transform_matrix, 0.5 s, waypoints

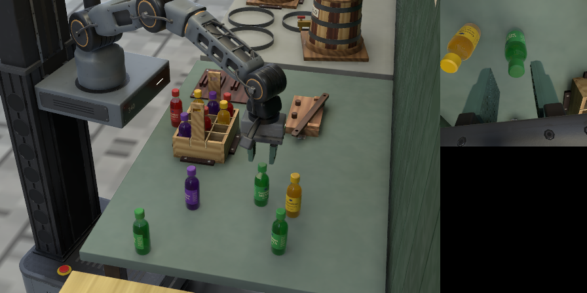R 634 -219 157, 0 0 -100, -99 -17 0, 38. Base. Camera 1018 -1358 993, -33 76 -56, 92 39 -1
matrix: 0.168 -0.986 -0.002 0.634 -0.986 -0.168 0.002 -0.219 -0.003 0.002 -1.000 0.157; gripper: 0.038
base: 0.000 0.000 0.000

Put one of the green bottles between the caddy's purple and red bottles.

matrix: 0.159 -0.987 0.000 0.631 -0.987 -0.159 0.001 -0.204 -0.001 0.000 -1.000 0.128
